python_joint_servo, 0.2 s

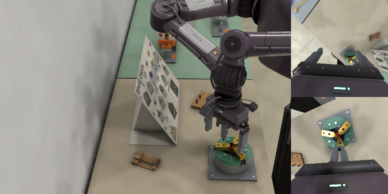R joints 91 27 -113 125 -71 -13 -117, 310 -79 152, 0 0 -100, 85 53 0, 9. L joints 124 19 -116 92 -76 32 159, 506 83 368, 0 0 -100, 0 -100 0, 110. Torso joints 886. Base. Camera 1168 626 1161, -47 -64 -61, -78 63 -5
right.servo_j([1.584, 0.475, -1.976, 2.176, -1.232, -0.218, -2.041])
right.gripper.move(0.009)
left.servo_j([2.167, 0.332, -2.023, 1.599, -1.321, 0.550, 2.778])
left.gripper.move(0.110)
torso.move(0.886)
base.move(0.000, 0.000, 0.000)

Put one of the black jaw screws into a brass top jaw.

right.servo_j([1.557, 0.452, -1.981, 2.142, -1.221, -0.235, -2.074])
right.gripper.move(0.000)
left.servo_j([2.163, 0.332, -2.023, 1.600, -1.317, 0.546, 2.780])
torso.move(0.888)
